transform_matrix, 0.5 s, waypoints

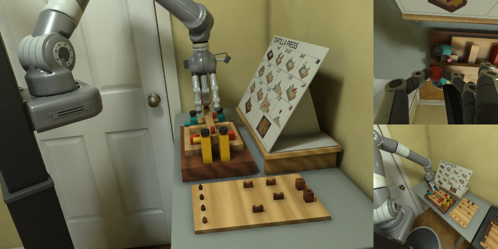R 525 -109 151, -1 0 -100, -56 -83 0, 24, tips 0 -25 174, 30 108 170, 0 23 176, -30 95 176. Base. Camera -101 -926 461, 51 78 -36, 81 -58 -11
matrix: 0.829 -0.560 -0.005 0.525 -0.560 -0.829 0.004 -0.109 -0.007 0.000 -1.000 0.151; gripper: 0.024; thumb: 0.000 -0.025 0.174; index: 0.030 0.108 0.170; middle: 0.000 0.023 0.176; ring: -0.030 0.095 0.176
base: 0.000 0.000 0.000

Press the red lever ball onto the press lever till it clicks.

matrix: 0.829 -0.559 -0.014 0.524 -0.559 -0.829 0.005 -0.110 -0.015 0.004 -1.000 0.154; gripper: 0.010; thumb: 0.000 0.005 0.161; index: 0.030 0.109 0.169; middle: 0.000 -0.023 0.153; ring: -0.030 0.094 0.176
